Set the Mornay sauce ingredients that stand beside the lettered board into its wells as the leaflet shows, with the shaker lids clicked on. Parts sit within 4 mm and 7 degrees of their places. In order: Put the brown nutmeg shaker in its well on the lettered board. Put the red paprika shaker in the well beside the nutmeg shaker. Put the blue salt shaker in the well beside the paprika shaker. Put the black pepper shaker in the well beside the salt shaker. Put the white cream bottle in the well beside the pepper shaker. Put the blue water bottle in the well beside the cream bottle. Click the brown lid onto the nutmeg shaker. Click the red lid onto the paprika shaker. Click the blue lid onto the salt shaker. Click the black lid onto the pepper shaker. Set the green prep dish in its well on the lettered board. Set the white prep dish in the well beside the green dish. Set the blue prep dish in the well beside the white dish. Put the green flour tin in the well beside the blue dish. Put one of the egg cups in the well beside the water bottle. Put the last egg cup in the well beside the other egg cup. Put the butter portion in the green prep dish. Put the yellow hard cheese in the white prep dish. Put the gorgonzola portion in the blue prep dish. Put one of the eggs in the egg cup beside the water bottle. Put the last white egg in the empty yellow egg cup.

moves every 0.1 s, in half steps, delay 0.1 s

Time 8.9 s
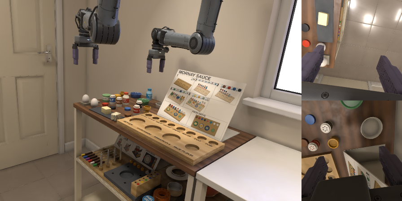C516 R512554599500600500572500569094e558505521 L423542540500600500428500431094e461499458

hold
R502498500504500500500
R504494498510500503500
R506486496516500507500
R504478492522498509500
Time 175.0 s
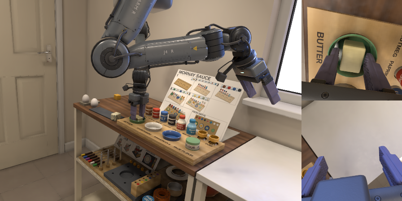C516 R594541429561579509525491404094e475516403 L492602525500600500572500570044e484497600

L498458506
L493454514500502500510
L488452533
L481456557500502500500
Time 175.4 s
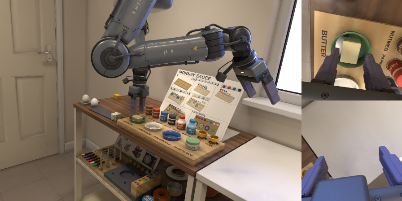C516 R594541429561579509525491404094e475516403 L491592529500600500572500569044e481490606

L472464579
L465474592500502500500
L463484598500504500500
L463490600
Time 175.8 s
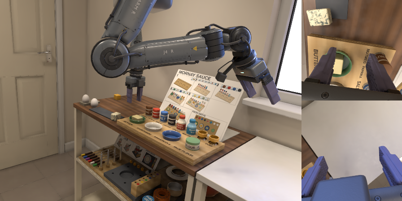C516 R594541429561579509525492404094e475516403 L484585548500600500574500568054e475470616

L465494602500502500500
L465498602
L465502600500502500500
L463504602500504500500
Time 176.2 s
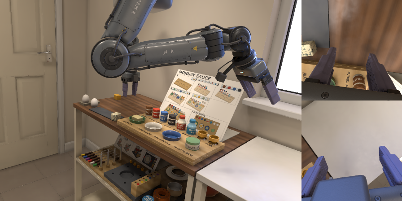C516 R594541429561579509525492404094e475516403 L476585571500600500574500567054e469453619

L463504602
L463506600500502500500
L465508600
L465510600500502500500
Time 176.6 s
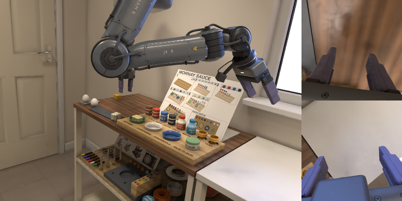C516 R594541429561579509525491404094e475516403 L468586594500600500576500565054e467444620

L463510600500504500500
L463512600
L465514600502502500500
L465516600502502500500
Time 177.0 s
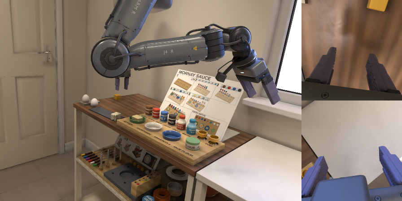C516 R594541429561579509525492404094e475516403 L460589616500600500577500563054e467444620

L463522596500502500500
L467526590500502500500
L479522559
L489516527
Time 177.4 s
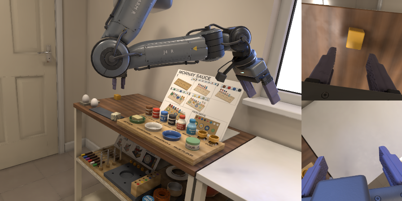C516 R594541429561579509525492404094e475516403 L453594635500600499578500562054e468451619

L495512510
L498508504
hold
hold
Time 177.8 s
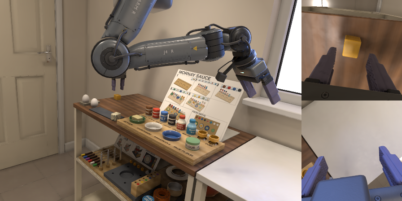C516 R594541429561579509525491404094e475516403 L452596636500600500578500563054e468453619

hold
L502520500
L502542498
L500552494e514558491
L500548498500500500474e515554489
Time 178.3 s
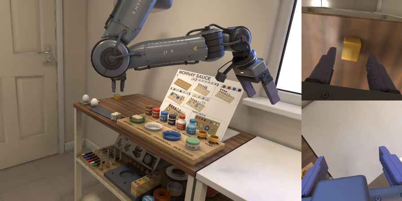C516 R594541429561579509525491404094e475516403 L452602636500600500578500563054e469462618

L504532502
L498514500
L500504500
L500500502
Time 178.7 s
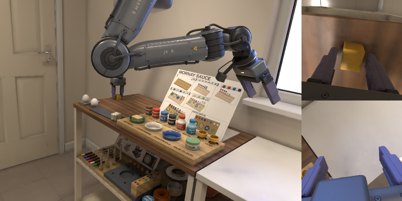C516 R594541429561579509525491404094e475516403 L453608635500600500578500562036e470467616

hold
hold
L500500500
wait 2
L500484500
L500466498
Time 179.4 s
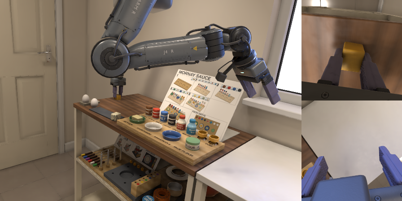C516 R594541429561579509525491404094e475516403 L453607635500600500578500562033e470465617

L502450496
L507442486
L516442465
L527446443
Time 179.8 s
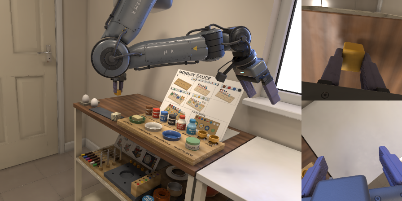C516 R594541429561579509525491404094e475516403 L454596633500600500578500563033e468451619

L536456424500498500500
L541468412
L545478404
L545484402498498500500
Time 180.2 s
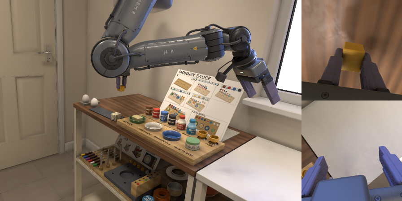C516 R594541429561579509525491404094e475516403 L462587616500600500577500563033e467441620

L545490402
L545492402500498500500
L545496400
L543498400500498500500
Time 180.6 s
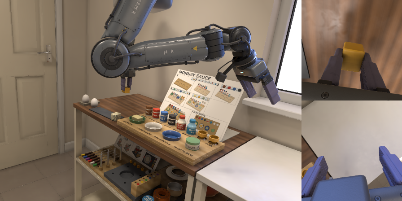C516 R594541429561579509525491404094e475516403 L472585594500600500577500564033e468444620

L545500400500496500500
L547502400
L545502400498498500500
L545504402
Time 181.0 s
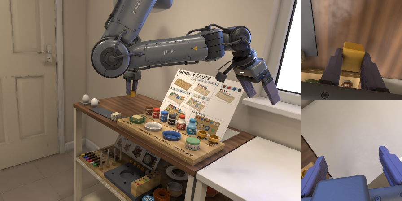C516 R594541429561579509525491404094e475516403 L482585571500600500575500566033e471456619

L545506402500498500500e537576486
L547506400e545582480
L547506400500498500500e547586472
L543508402e550592463
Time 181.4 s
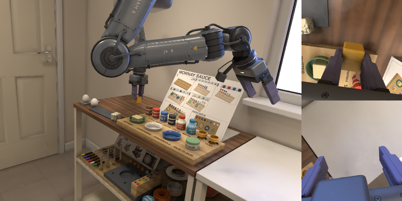C516 R594541429561579509525491404094e475516403 L492586549500600500574500567033e480474615

L543510402500498500500
L545510402
L543512402500498502500
L545516402500496502500
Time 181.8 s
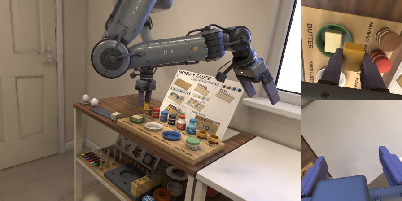C516 R594541429561579509525491404094e475516403 L502588527500600500574500568033e490495602

L543520402
L539522410e527572405
L527520439
L514516471
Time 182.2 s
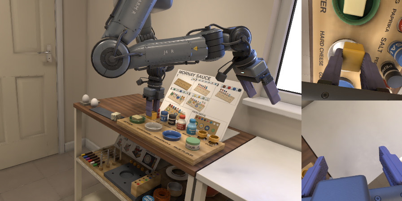C516 R594541429561579509525491404094e475516403 L511593507500600499572501569033e496511582

L504512492500498500500
L502506498
L500502498
hold
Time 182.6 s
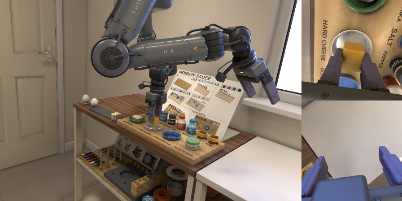C516 R594541429561579509525491404094e475516403 L512595505500600500572500570033e497512581

hold
L500500500
L500502500
L502506500
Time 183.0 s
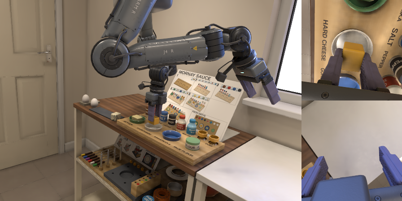C516 R594541429561579509525491404094e475516403 L512595505500600500572500569033e497511581

L502514500
L502530498
L500542500
L500532500
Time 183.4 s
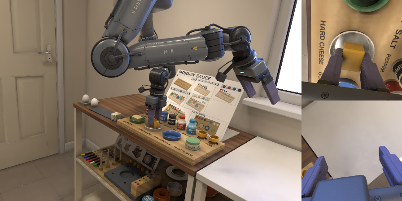C516 R594541429561579509525491404094e475516403 L512601505499600500572500569033e499511581

L500516500
hold
hold
L502502500500500500510
L502502500500500500509
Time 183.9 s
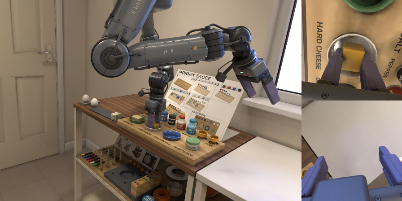C516 R594541429561579509525491404094e475516403 L512603505500600500572500569033e500511581

hold
hold
hold
hold
L498496502
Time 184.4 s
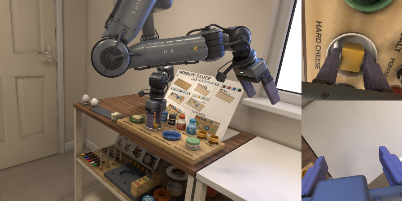C516 R594541429561579509525491404094e475516403 L513604505500600500572500570042e500511581

L498484502
L500468500
L500454498e486504497
L500448502500502500511
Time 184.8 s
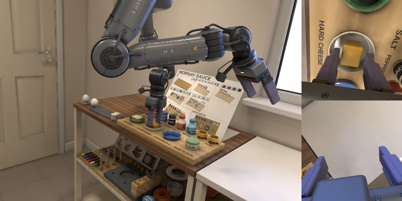C516 R594541429561579509525491404094e475516403 L512597505500600500572500569042e498511582

L505456510500504500500
L505470522502510500500
L502478538502522500500
L495480552500530500500
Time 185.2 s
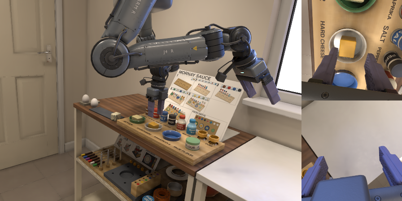C516 R594541429561579509525491404094e475516403 L513589509500600500578500562053e495510584

L483484559500534500500
L471490557500536500500
L465496552500536500500
L461498550500536500500
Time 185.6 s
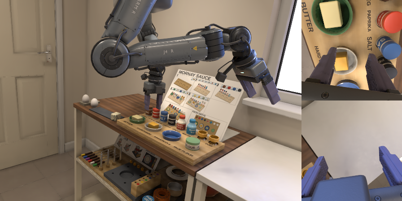C516 R594541429561579509525491404094e475516403 L508587522500600500592500539053e494499598

L456498546500536500500
L452500540500536500500
L448504535500536500500
L446504533500536500500
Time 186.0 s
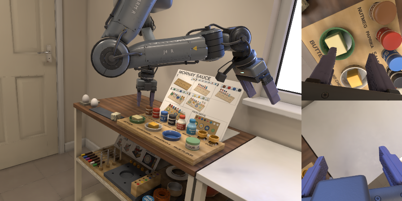C516 R594541429561579509525492404094e475516403 L497587531500600500599500513053e490487607

L444504529500536500500
L443506525498536498500
L441508519498536498500e493482512
L441508517500536500500e488494503
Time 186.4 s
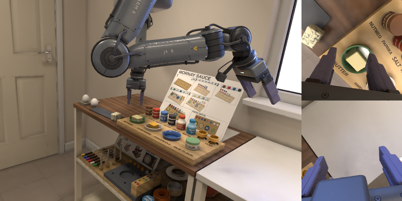C516 R594541429561579509525492404094e475516403 L484588537500600500599500485053e487481611

L443508511500536500500e470502498
L438512507500536498500e460510494
L436516501500536498500e461518488
L442516495500534500500e463520484
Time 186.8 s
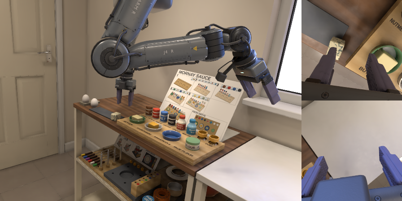C516 R594541429561579509525492404094e475516403 L470591539500600500591500459053e480483610

L460516492500524500500e473520485
L476516491500512498500e485520485
L490512493e493512490
L496506498500502500500
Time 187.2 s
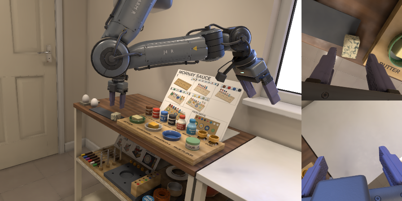C516 R594541429561579509525491404094e475516403 L464594537500600500586499448053e475487607

L498504500
hold
L500500500
hold
L500502500
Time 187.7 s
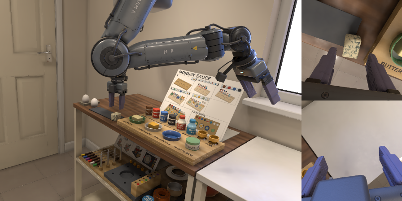C516 R594541429561579509525491404094e475516403 L464594537500600500585500448053e475487607

L500520500
L500538500
L500546500
L500546500500500500474
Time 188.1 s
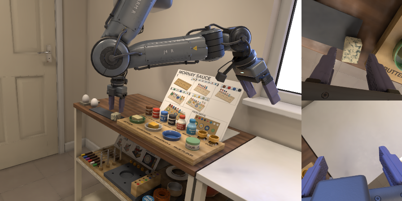C516 R594541429561579509525491404094e475516403 L464601537500600500585500448053e476490605

L500532500
L500516500
hold
hold
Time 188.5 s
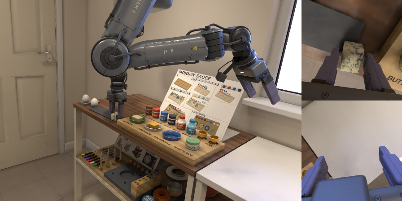C516 R594541429561579509525491404094e475516403 L464606537500600500585500448033e477492603

hold
hold
hold
L500484500
L500468500
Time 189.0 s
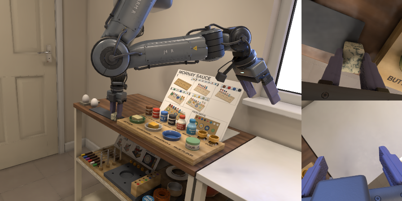C516 R594541429561579509525491404094e475516403 L464605537500600500585500448032e476492603

L502458502
L508454504
L530458508
L555468513500498500500
